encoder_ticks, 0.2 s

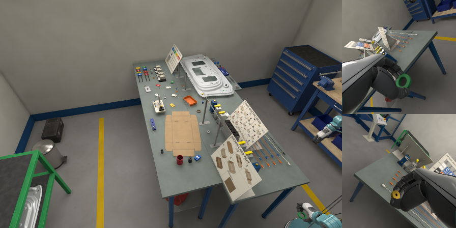R joints 63 83 -54 114 104 -62 -25, 413 -336 248, -1 0 -100, 62 78 0, 18, tips 15 29 124, 24 63 126, 6 62 125. L joints 92 86 -86 115 106 -57 -27, 409 335 244, 1 -1 -100, -62 78 -1, 37, tips 15 -20 125, 24 -71 125, 6 -71 125. Torso joints 382. Base. Camera 812 1132 1466, 42 -59 -69, -81 -58 0
2768,2996,1429,3343,3229,1343,1764,18,15,29,124,24,63,126,6,62,125,3090,3023,1070,3357,3256,1402,1745,37,15,-20,125,24,-71,125,6,-71,125,382,0,0,2048

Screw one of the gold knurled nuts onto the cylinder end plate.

2769,2993,1430,3341,3227,1341,1766,4,16,36,122,23,58,125,6,59,124,3089,3022,1069,3355,3257,1402,1743,22,15,-24,123,24,-69,125,6,-70,125,382,6,56,2013
